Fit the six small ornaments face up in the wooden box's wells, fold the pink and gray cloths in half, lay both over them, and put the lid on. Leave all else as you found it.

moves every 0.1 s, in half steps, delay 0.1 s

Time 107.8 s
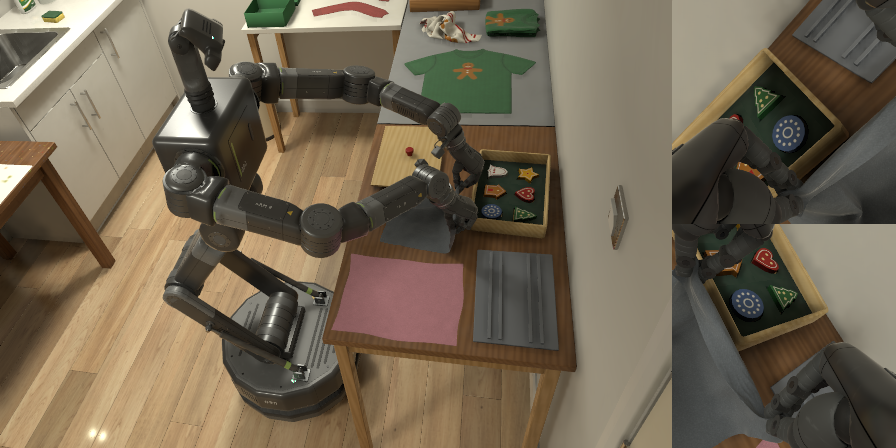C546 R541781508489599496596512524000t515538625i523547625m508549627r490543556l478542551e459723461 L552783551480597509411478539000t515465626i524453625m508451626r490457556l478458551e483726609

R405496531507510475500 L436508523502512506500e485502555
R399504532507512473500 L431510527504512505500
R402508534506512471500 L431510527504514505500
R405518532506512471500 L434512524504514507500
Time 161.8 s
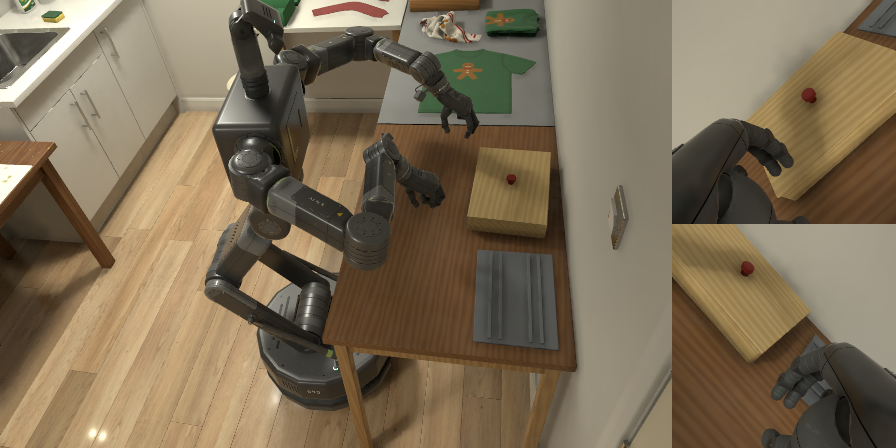C546 R523770523500600500600500500027t515526624i524567625m506568625r490540566l479539560e486717444 L556766592500600500410500543047t515484624i523422625m506422625r490460566l479461560e486724666

hold
hold
hold
hold
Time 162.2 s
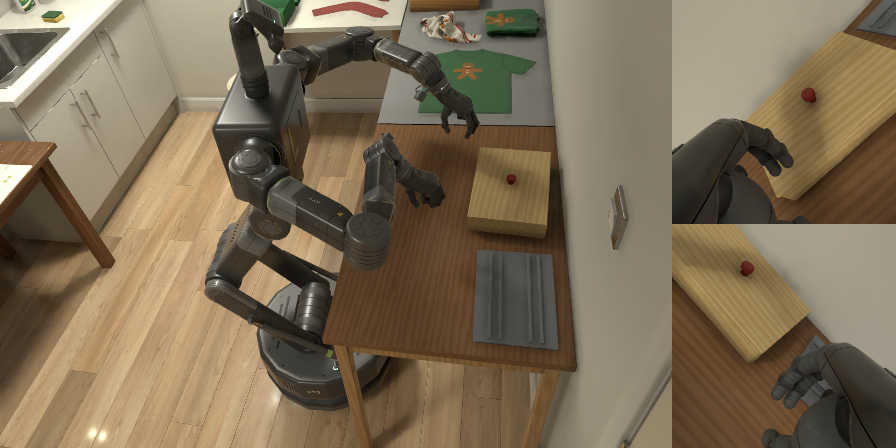C546 R523770523500600500600500500027t515526624i524567625m506568625r490540566l479539560e486717444 L556766592500600500410500543047t515484624i523422625m506422625r490460566l479461560e487724665

hold
hold
hold
hold
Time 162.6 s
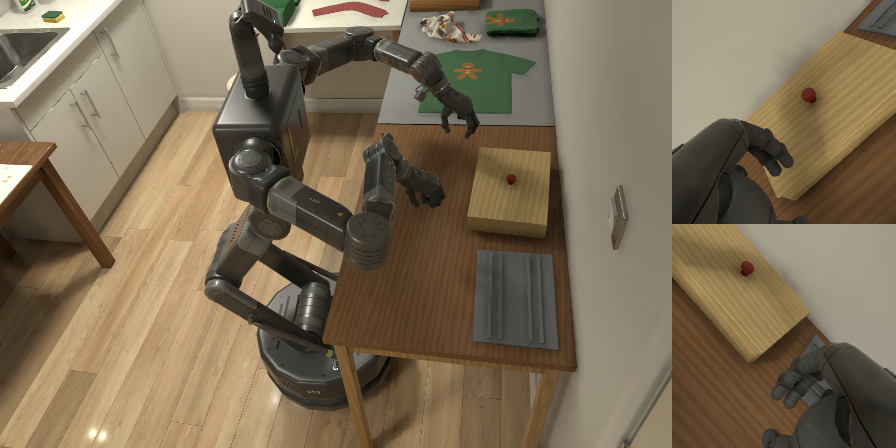C546 R523770523500600500600500500027t515526624i524567625m506568625r490540566l479539560e486717444 L556766592500600500409500543047t515484624i523422625m506422625r490460566l479461560e487724665

done
